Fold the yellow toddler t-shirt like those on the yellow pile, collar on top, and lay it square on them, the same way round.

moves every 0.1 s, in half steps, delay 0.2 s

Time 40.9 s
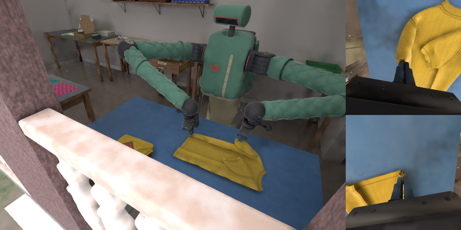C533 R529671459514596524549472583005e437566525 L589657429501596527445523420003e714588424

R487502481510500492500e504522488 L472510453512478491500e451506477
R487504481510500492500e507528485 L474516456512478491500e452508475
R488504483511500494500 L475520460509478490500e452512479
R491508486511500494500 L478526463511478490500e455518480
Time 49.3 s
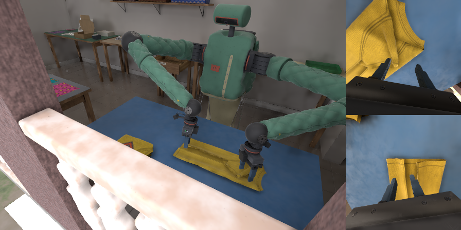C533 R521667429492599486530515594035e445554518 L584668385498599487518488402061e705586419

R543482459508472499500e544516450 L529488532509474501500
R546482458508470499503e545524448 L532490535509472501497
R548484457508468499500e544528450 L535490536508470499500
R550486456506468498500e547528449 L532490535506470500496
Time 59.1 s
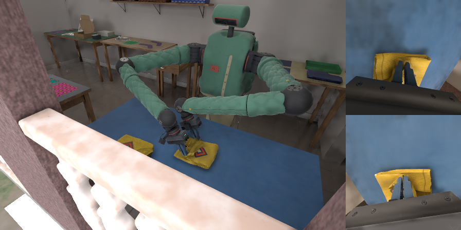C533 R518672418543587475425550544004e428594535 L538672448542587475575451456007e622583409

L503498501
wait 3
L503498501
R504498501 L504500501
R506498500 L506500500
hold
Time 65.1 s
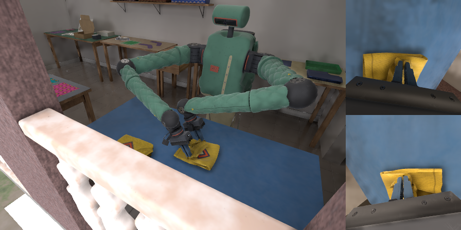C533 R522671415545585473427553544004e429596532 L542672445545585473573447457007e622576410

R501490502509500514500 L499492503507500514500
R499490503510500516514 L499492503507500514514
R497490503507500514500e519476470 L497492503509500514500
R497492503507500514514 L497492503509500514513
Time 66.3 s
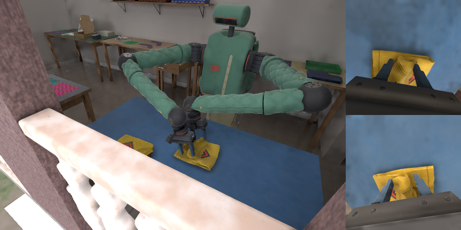C533 R521670416527595484418531549055e435584524 L540670446527595484582469451055e635579408

R503498503 L503498503
R505498502
L503498501
hold
hold
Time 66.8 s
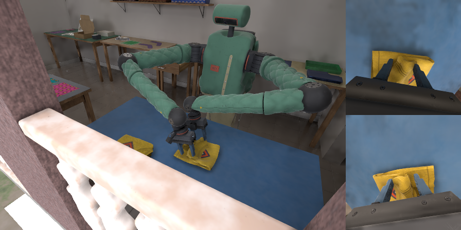C533 R521670416527595484418531549055e435585524 L541670446527595484582469451055e636579408

hold
R503496503501500502503 L501496502501500504504
R505494502504500505513 L500494500501500508514
R510490503510498509500 L502492495502500512500
R511490502515498512513 L502490493504500516512
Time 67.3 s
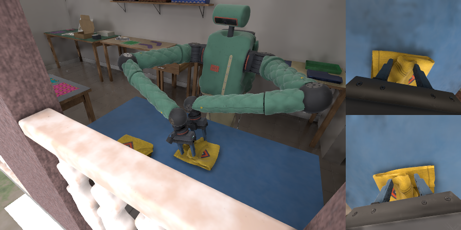C533 R522670416526595485418530549067e435584524 L541670446525595485582470451061e636579408

R514490503517500513500 L502490493503502520500
R514490503516500515510e539482456 L504490492504502522510
R514490503516498515500e544482452 L502492493504502524500
R511492502516498515506e543488455 L502494495506500521507
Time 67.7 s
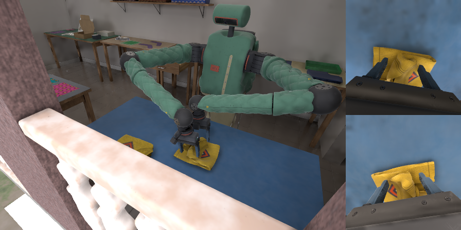C533 R524669416518598495416518551090e440581518 L541669444513598486585482450090e645580407

R510494503516500513500e539494460 L502496495505500519500
R510498503513500512504 L501496496504500518503
R505498502511498513500 L501496497506502517500
R505498502509498514500 L502498499507502514500
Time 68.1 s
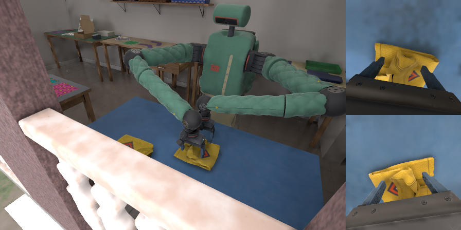C533 R526668417508599507414503552101e448575510 L541668442498599490586497449101e656583407

R504502501507500514500 L503506501507500512500
R502510499507500512503 L503512501507500512504e527520503
R502514499506500511500 L503514501507500512500
R503516501506498511500 L503516501506500511500
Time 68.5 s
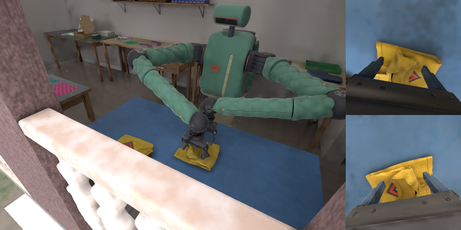C533 R528669416498599513414491551104e454573504 L542669442488599495586508449105e665586408

R501512502505498509500 L501514502505502507500
R499508503502500506500 L499508503502502506500
R492502507 L494502506501500504500
R485498512 L487498511500500500497
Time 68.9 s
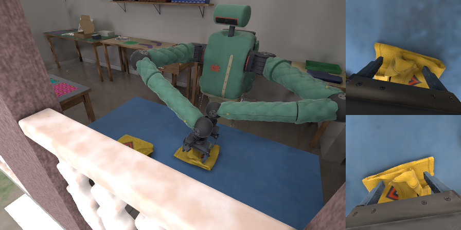C533 R528672416491598518415483549104e459574500 L542673441481598500584516449105e670590408

R476496517e490504508 L478496516
R471496521500500500497e487502511 L471496519
R468496522e482506515 L467496521
R465496521e480510516 L469496520500500500496
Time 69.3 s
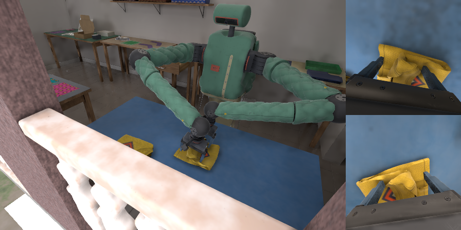C533 R524673418490598517415483550104e457573502 L539673443480598500584517449102e668591408

R467496521500500500495e482506515 L471498521
R473498518500500500492 L475498518500500500495
R476498517499500498500 L476498517
R480496516499500498494 L478496516499500498494
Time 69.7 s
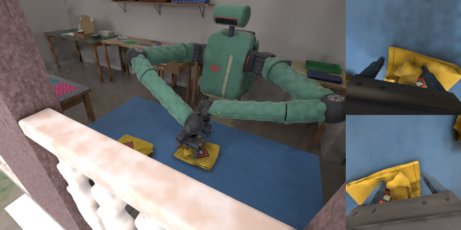C533 R517672422490598517415483550093e452571506 L533673447480598500584517449093e660591407

R480496516499500498500 L478496516
R479496514499500498500 L479496514497500499500
R486498509 L488498509
hold
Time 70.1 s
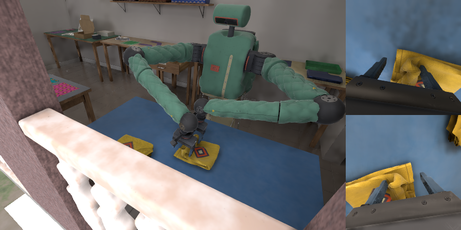C533 R513672425492598517415484550087e448572510 L528673450481598500584516449087e654592407

hold
hold
hold
hold
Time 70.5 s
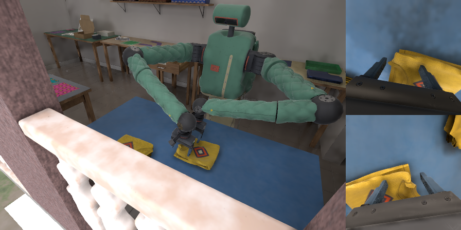C533 R512673426492598517415484550087e446572512 L527673451481598499584515449087e652592407

R497496503 L497498503
hold
hold
L499496503
hold
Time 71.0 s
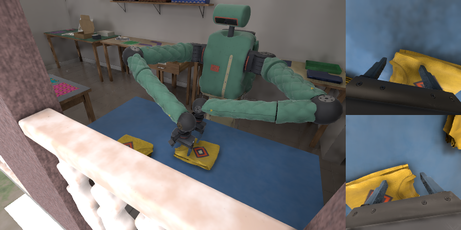C533 R511672426492598517415484550087e446572512 L527673451481598499584515449087e651592407

R499498503499500498497 L499496503499500498497
L499498504
R497498503497500497490 L500498506499500496494e483494500
R496496501494500494500 L500498506497498492500e475494501
R492496501493500492490 L499496509496498489490e468494499
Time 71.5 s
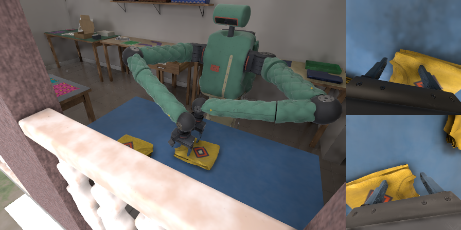C533 R511673426493598516415485550078e446572512 L527673451482598499585514449078e651591407

R492496501490500489500 L498498511495500487500
R492500501489502487494 L498500511493500486493
R492500501489502487500 L499500509492500484500
R492498501489500487500e482520519 L499498509495500485500
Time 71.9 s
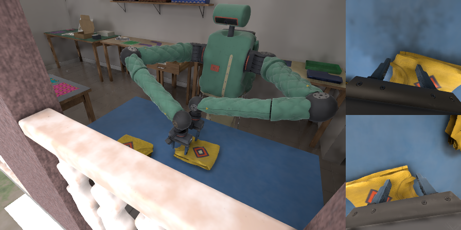C533 R510672425500599510414494551061e442574516 L526673452490599496586506449061e645589407

R496500501490500489500 L500498506495498487500
R501502502493500492500 L501502504496500489500
R501506502494500494500 L501506502497500491500
R503510501494500494500 L501512502497500492500
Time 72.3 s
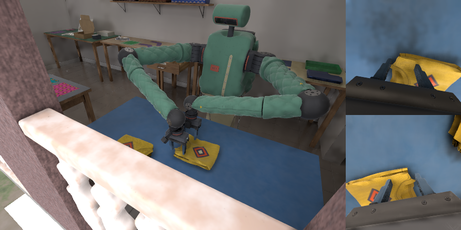C533 R509673425508600503414506551061e437576522 L526673453501600491586495449061e637586407

R501516502495502493500 L501516502497500492500
R501518502496500495500 L503518501498500494500
R500516500497500497500 L503516501499500496500
R503512501497500499500 L501512502
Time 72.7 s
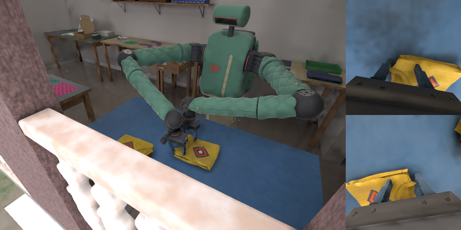C533 R509676425513599499415511551061e435580525 L526677453507599489585489449061e632587408

R503508501 L501508502499500498500
R503504501 L501504502e488506502
L501502502e492500501
Le496508499
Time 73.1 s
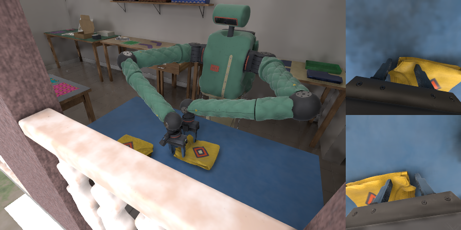C533 R509679425514599498415513551061e434582525 L526679453509599489585487449061e630588408

hold
hold
hold
hold
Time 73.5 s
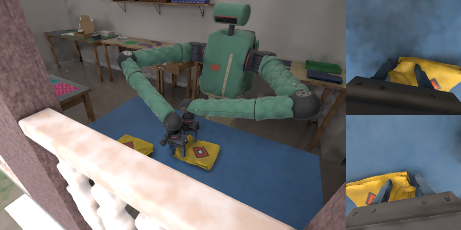C533 R509679425514599498415513551061e434582525 L526679453509599489585487449061e630587408

hold
R504500501499500498492 L504502501497500499492
R506500498496500495485 L508502499497500497485
R509500497496500495500 L509502497498500494500
R511500496498500494484 L511502496497498492490
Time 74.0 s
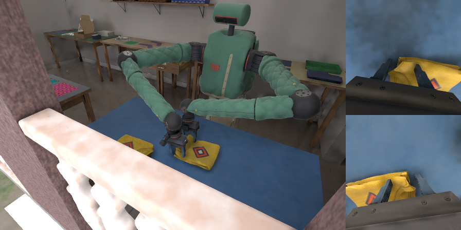C533 R509679425514599497415514551062e434582525 L526679453509599488585486449058e630587408

R511500496497500492500 L511502496495498493490
R508498497495500491490 L511502496495500493492
R510500498495500491490 L511502494495500493500
R509498497495500493493 L511502494495500493492
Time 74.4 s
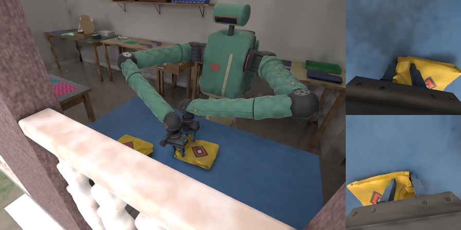C533 R510679424519598495416519551031e433584526 L528679453514598486585481450031e628586408

R511498496496500495500 L511500494496500495500
R511498496497500497490 L511500496499500496492
R509498497499500498493 L511500496
R508498499 L509500497
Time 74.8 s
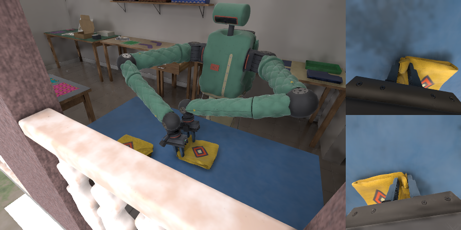C533 R512679423523597492417524550020e432586527 L530679451518597483584476451017e627585408

R506498500
L504500501
R501498502500500500491 L504500501498500501492
R501498502500500500491 L504500501498500501492
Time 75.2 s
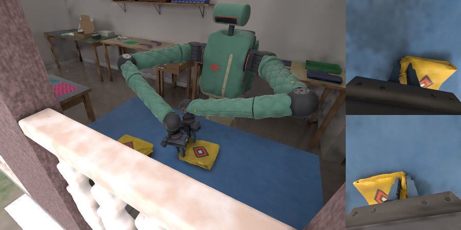C533 R513679422524597492417525550017e433587527 L531679451518597484584476451017e628585408

R501502502501500502495 L503502501500500500494
R501502502501500502495 L502502499500500500494
L502502499500500500495
L503502501500500500495
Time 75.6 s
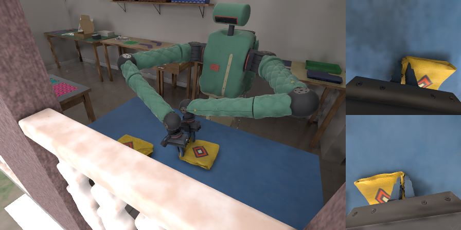C533 R513678422524597492417525550007e433587527 L531679451518597483584476451011e628585408

L503502501500498500495
hold
hold
R501498502 L504496501501500502500
R503492501 L506490498
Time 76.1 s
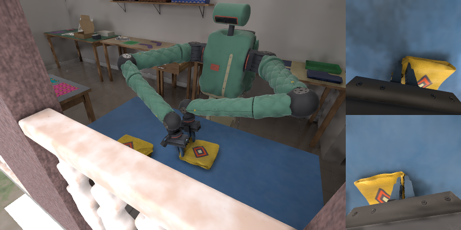C533 R513678422524597492417525550007e433587527 L531679451519597483584475451010e628585408

R506480500504500505500e513490483 L508478497502500506500
R510468498505500507500e520478474 L509466497505500507500
R513456495505500509500 L511456496505502507500e531486497
R513454495505500509500 L514454497505502507500e529480498
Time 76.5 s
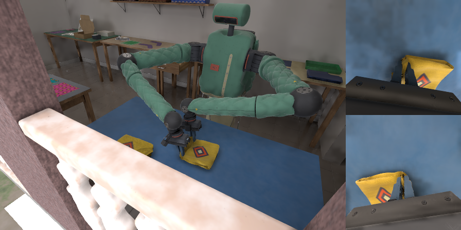C533 R514676422522597493416522550007e433585526 L532676450516597484584478451010e630584408

R512450493505500507500e521480475 L511452496503500508500e535484496
R511454496505500507500 L511454496503500509500e538490499
R511460496505500507500 L509460497505500507500
R509458495505500507500e520480478 L508460497505500507500
